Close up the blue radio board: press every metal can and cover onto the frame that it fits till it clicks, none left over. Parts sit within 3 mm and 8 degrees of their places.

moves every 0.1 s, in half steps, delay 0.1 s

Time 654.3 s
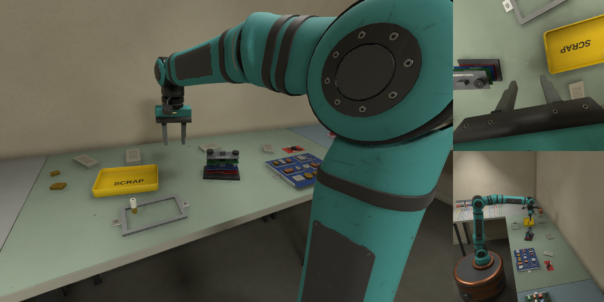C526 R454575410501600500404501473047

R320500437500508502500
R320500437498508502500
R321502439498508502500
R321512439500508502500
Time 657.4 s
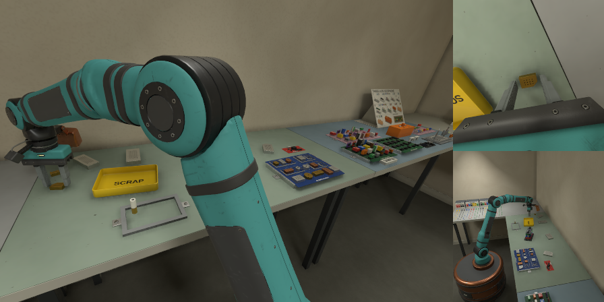C526 R374606384501600500401501485047

hold
R502498500500500502460
R502496500500500502460
R502496500500500500463
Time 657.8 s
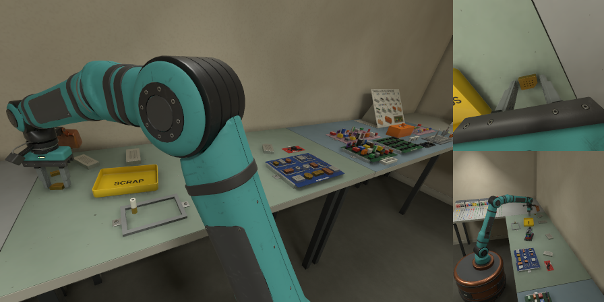C526 R374607384500600500401500485034

hold
hold
hold
R502490498
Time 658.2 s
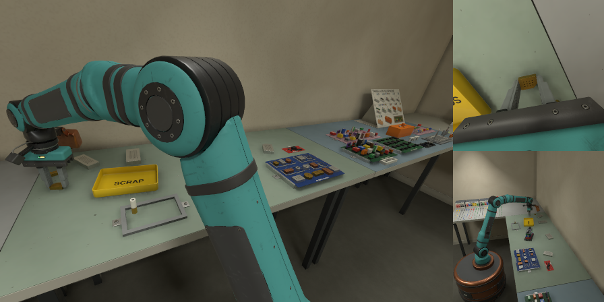C526 R374607384500600500401500485034

R504478500
R514452503500502502500
R529424509500504502500
R566400521500510500500
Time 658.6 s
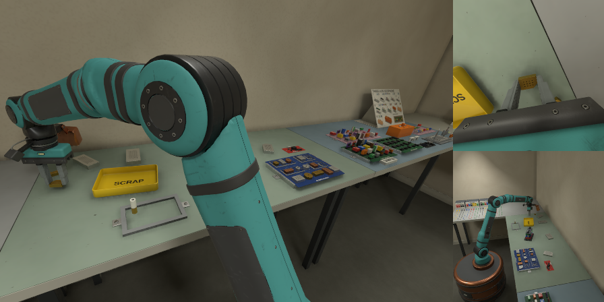C526 R375603384500600500401500485034

R603384535500516500500
R640380549500522500500
R661386555500524500500
R673408558500526498500
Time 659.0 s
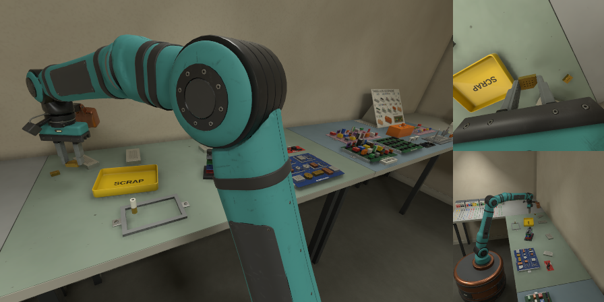C526 R391585390499600500400499494034

R677436559500526498500
R679464559500526498500
R681482559500526498500
R681494559502528498500
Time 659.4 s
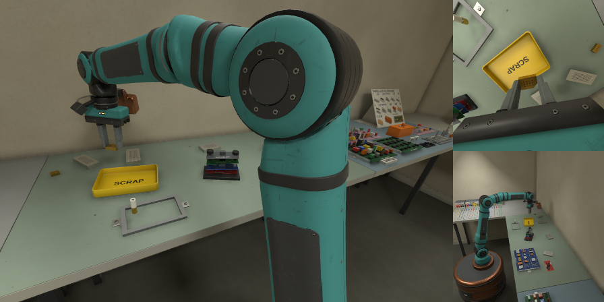C526 R422575401499600499401500511034

R679498561502528498500
R679500561502528498500
R679500561500526498500
R679500559500526498500
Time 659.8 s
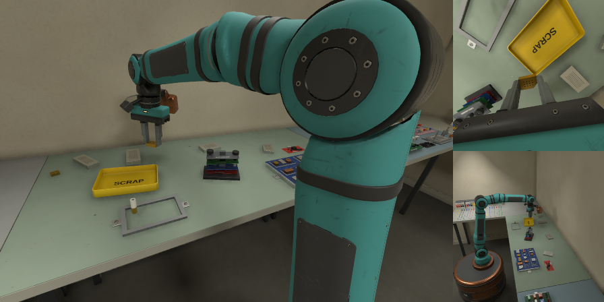C526 R447575409499600500403499524034

R679500559500526498500
R679498559500528498500
R679498559502528498500
R679500559502528498500
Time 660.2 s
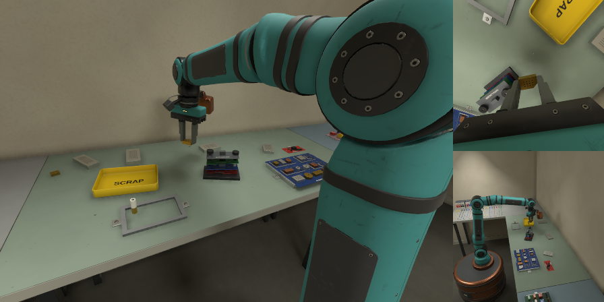C526 R479575420499600499408499540034

R679500559500526498500
R679500561500526498500
R679500561500526498500
R679500561500528498500
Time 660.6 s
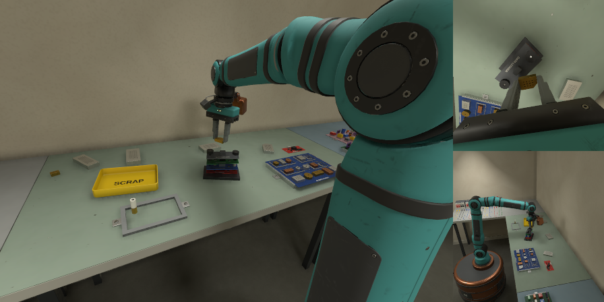C526 R504575428499600499415499552034

R679500559500528498500
R679500561500528498500
R679500561500526496500
R679498559500526496500
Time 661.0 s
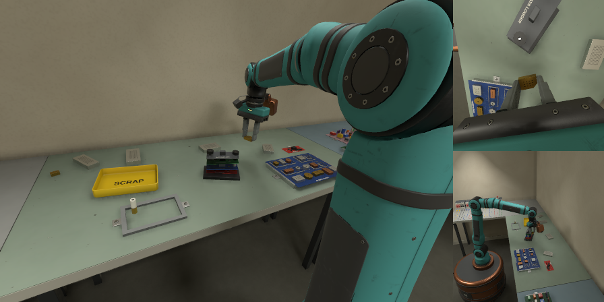C526 R536575439499600499425499566034

R679498559500526496500
R679500559500528498500
R679502559502528498500
R679514561500528498500
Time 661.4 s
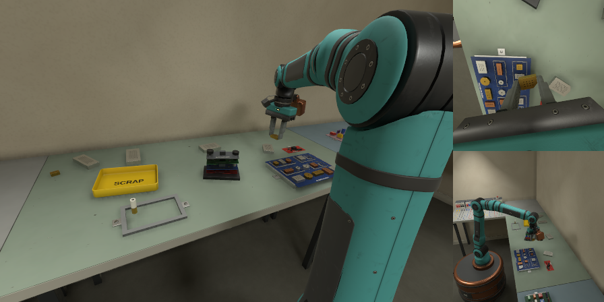C526 R561575448499600499434500575034

R679530561500526498500
R675560558500526498500
R665588555500524498500
R634600544500520498500
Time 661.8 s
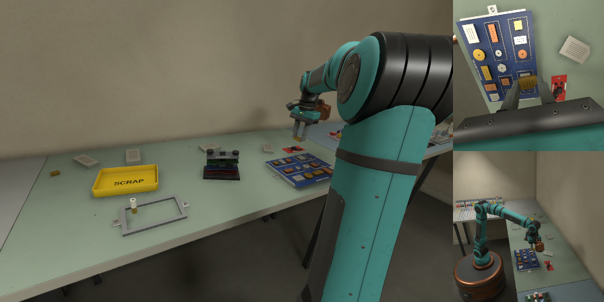C526 R593582458499600499448500585034

R597602532500516498500
R556578518
R527552507
R510526501
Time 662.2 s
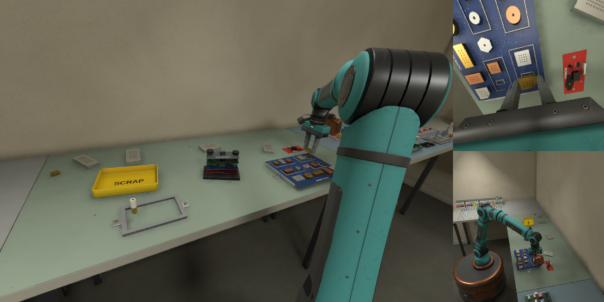C526 R605596462500600499453501589034

hold
hold
hold
hold
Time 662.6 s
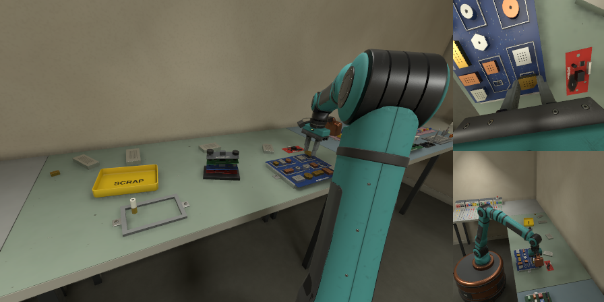C526 R606598463500600499454501589034

hold
hold
hold
R498496496
R496496496
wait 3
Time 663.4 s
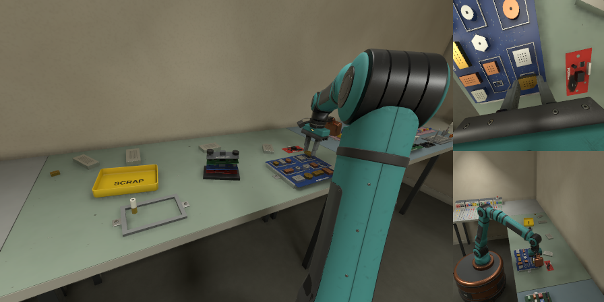C526 R605598462500600499454501589034

R500504496
R500512496
R500518496
R500518496
R500516496
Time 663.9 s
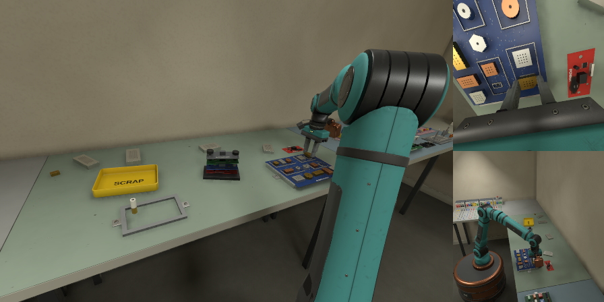C526 R605600462500600499454501589034

R500516498
R500520498
R500526498
R500524498
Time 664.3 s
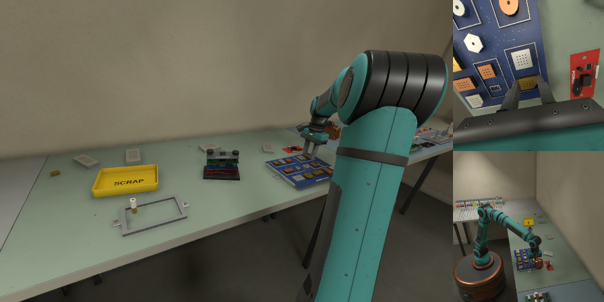C526 R605603462500600500454500589034

R500520498
R500512498
R500502498
R500500498
hold
hold
hold
R500496498
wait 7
R500496498500500500510
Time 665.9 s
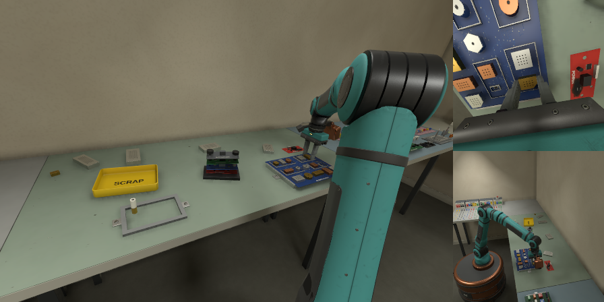C526 R605603462500600499454500589034

R500496498500500500506
hold
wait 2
R500490498
R496480496
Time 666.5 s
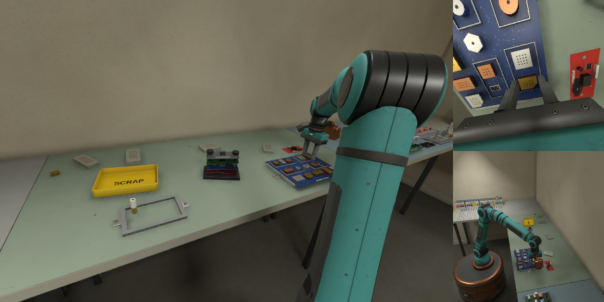C526 R606603462500600499454501589040

R488452495
R471424489502498500488
R434398481502496500500
R394388471500494500500
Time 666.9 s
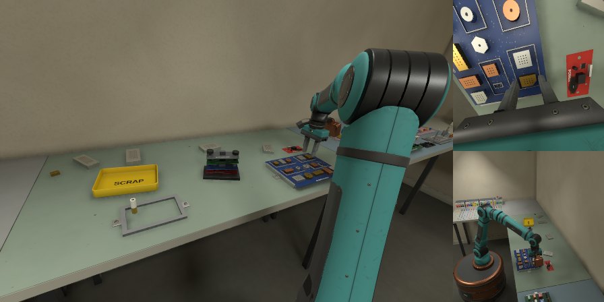C526 R604597462500600500454500589036

R359390463500494500500
R340406457500494500500
R330436454500494500500
R326462452500492502500
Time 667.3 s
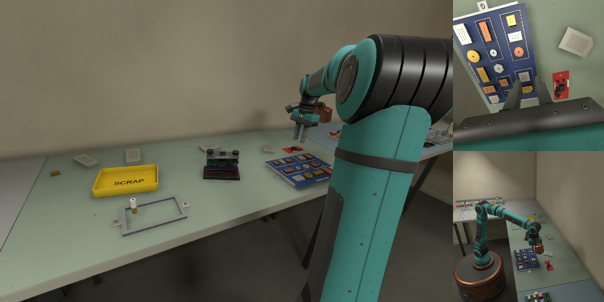C526 R581579456501600500450500587028

R326484452500492502500
R324492452500492502500
R324496452500492502500
R324498452500492502500
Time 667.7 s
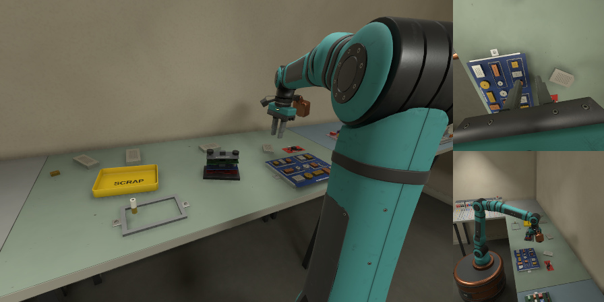C526 R557576450501600500447500585028

R324500452500492502500
R324500452500492502500
R324500453500492502500
R324500453500492502500
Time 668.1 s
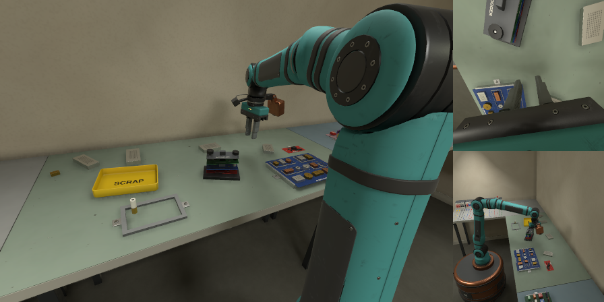C526 R525576442500600500443500582028

R322500453500492502500
R322498451500492502500
R322498451
R324498452500494502500
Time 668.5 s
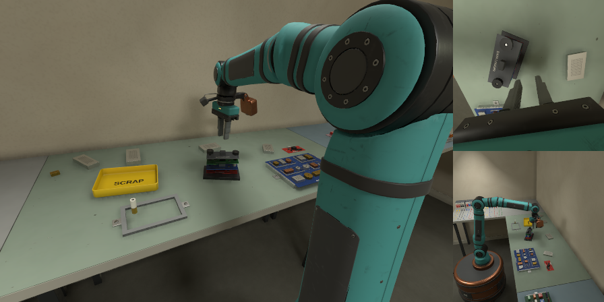C526 R496575435500600500439500580028

R324500453500492502500
R322500453498492502500
R322500453498492500500
R322500453500492500500
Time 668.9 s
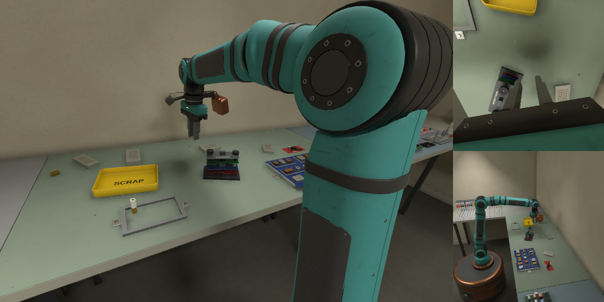C526 R468575428500600500436500577028

R322502453500492502500
R324500453500492502500
R324500453500492502500
R322500453500492502500
